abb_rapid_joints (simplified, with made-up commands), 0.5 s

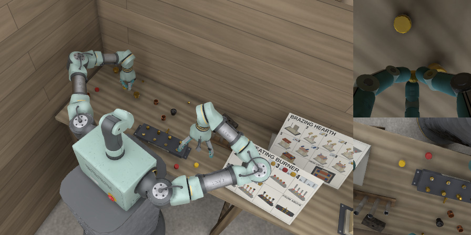R joints 103 41 -69 128 -114 135 133, 343 -169 1159, 0 0 -100, 0 100 0, 142, tips 0 -82 147, 71 41 147, -71 41 147. L joints 99 59 -117 83 -107 85 -7, 515 447 926, 0 0 -100, 100 -7 0, 8, tips 0 14 146, 10 -5 146, -10 -6 146. Torso joints 405. Base. Camera -267 -413 2232, 50 31 -81, 63 -77 10
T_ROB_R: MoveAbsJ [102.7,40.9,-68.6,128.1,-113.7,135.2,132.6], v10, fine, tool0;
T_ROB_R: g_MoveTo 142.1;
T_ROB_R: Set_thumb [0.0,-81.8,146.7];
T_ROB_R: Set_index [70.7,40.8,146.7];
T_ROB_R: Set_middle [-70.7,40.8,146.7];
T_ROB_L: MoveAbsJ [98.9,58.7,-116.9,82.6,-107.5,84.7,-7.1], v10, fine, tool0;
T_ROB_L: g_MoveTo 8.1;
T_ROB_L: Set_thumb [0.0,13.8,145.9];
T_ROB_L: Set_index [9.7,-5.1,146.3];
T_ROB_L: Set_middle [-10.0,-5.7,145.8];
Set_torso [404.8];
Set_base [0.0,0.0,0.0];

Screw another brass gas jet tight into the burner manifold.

T_ROB_L: MoveAbsJ [99.2,52.4,-111.8,101.9,-113.5,88.8,39.6], v300, fine, tool0;
T_ROB_L: g_MoveTo 0.0;
T_ROB_L: Set_thumb [0.0,6.5,142.6];
T_ROB_L: Set_index [-1.3,0.0,140.3];
T_ROB_L: Set_middle [-1.0,0.3,140.8];
Set_base [0.0,-0.1,0.0];
